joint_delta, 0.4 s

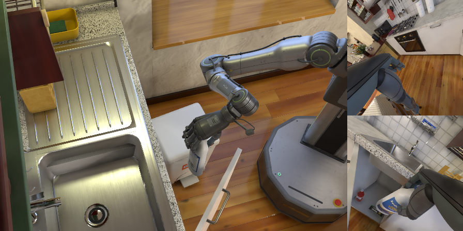R joints 16 56 134 21 -107 64, 552 -513 891, 24 -13 -96, 74 -62 27, 39, tips 17 22 148, 25 78 149, 5 80 148, -15 77 144, -33 100 130. L joints 22 135 124 119 -54 37, 445 405 1194, 0 0 -100, -100 0 0, 114, tips 18 13 147, 25 -124 148, 5 -124 149, -15 -125 145, -33 -123 122. Torso joints 592. Camera 1197 -323 2241, -46 -22 -86, -48 88 4

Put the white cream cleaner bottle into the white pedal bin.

R494492492487500506485t501531492i499485495m500491497r500496499l500499500 L501499501498498501500
